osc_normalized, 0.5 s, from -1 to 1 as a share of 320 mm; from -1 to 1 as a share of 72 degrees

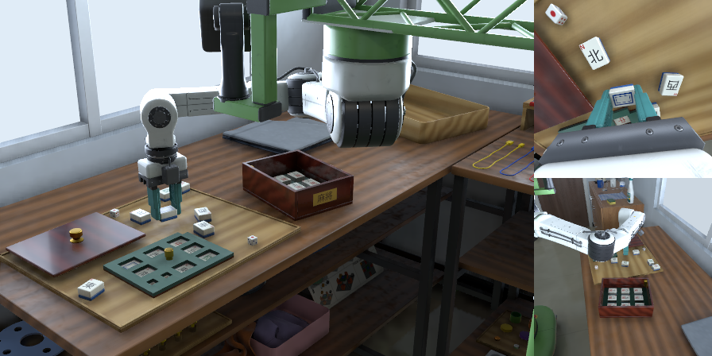R 799 47 52, 0 0 -100, -25 -97 0, 39. Base. Camera -253 926 675, 60 -70 -38, -76 -65 -1

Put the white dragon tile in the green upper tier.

[-0.155, 0.339, 0.092, 0.000, -0.003, 0.112, 0.40, 0.000, 0.000, 0.000]
